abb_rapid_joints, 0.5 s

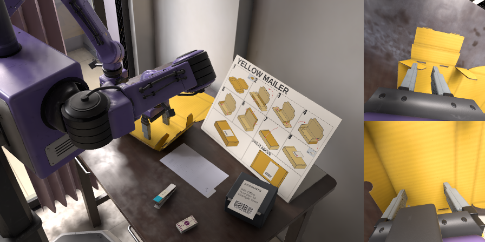R joints 91 13 51 89 -71 -61 0, 455 -43 15, 0 0 -100, 100 0 0, 90. L joints 121 7 24 109 -50 -33 -19, 427 132 72, -1 1 -100, 100 1 -1, 34. Torso joints 775. Base. Camera -250 -766 957, 56 48 -67, 65 -76 0
T_ROB_R: MoveAbsJ [91.2,12.9,51.4,88.5,-70.9,-60.5,0.3], vmax, fine, tool0;
T_ROB_R: g_MoveTo 89.7;
T_ROB_L: MoveAbsJ [121.3,7.4,23.8,109.0,-49.9,-33.3,-18.8], vmax, fine, tool0;
T_ROB_L: g_MoveTo 34.4;
Set_torso [774.9];
Set_base [0.0,0.0,0.0];

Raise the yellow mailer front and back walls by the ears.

T_ROB_R: MoveAbsJ [90.1,12.4,51.0,87.6,-71.7,-59.8,0.0], vmax, fine, tool0;
T_ROB_L: MoveAbsJ [113.5,8.1,24.7,99.6,-50.4,-35.5,-21.2], vmax, fine, tool0;
T_ROB_L: g_MoveTo 34.3;
Set_torso [773.2];
Set_base [-0.1,0.0,0.0];
